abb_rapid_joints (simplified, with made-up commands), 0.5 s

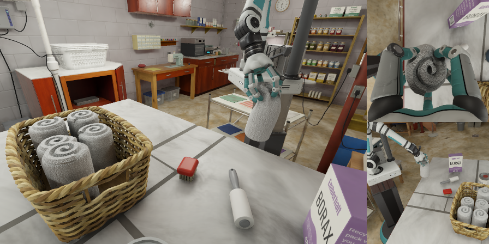R joints -60 5 128 46 38 29, 197 461 274, -24 47 -85, 96 -1 -28, 57, tips 0 -41 146, 34 -12 146, 20 27 146, -21 29 147, -34 -11 147. Torso joints 897. Camera 537 1072 467, -7 -90 -43, -100 7 2
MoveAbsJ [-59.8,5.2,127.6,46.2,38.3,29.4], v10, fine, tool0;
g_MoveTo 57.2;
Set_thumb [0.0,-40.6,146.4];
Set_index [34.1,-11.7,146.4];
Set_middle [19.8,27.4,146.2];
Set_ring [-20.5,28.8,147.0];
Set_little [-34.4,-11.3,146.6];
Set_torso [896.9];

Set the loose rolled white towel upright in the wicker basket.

MoveAbsJ [-53.9,2.9,113.8,36.0,47.9,48.4], v300, fine, tool0;
g_MoveTo 39.3;
Set_thumb [0.0,-36.2,144.7];
Set_index [26.9,-8.7,144.2];
Set_middle [15.7,20.8,144.3];
Set_ring [-15.1,20.8,144.1];
Set_little [-25.7,-8.1,144.1];
